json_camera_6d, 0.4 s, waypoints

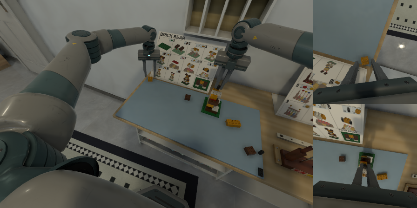R 321 -93 652, 0 66 75, 91 32 -28, 14. L -43 -200 866, 0 66 76, -100 0 0, 48. Camera 578, 0 -66 -75
{"right": {"position": [0.321, -0.093, 0.652], "rotation": [0.424, -0.679, 0.599, 0.906, 0.321, -0.278], "gripper": 0.014}, "left": {"position": [-0.043, -0.200, 0.866], "rotation": [0.004, 0.755, -0.656, -1.000, 0.003, -0.002], "gripper": 0.048}}

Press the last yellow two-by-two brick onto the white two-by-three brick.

{"right": {"position": [0.321, -0.090, 0.653], "rotation": [0.424, -0.679, 0.599, 0.906, 0.322, -0.276], "gripper": 0.000}, "left": {"position": [-0.043, -0.187, 0.882], "rotation": [0.003, 0.755, -0.656, -1.000, 0.003, -0.001], "gripper": 0.048}}
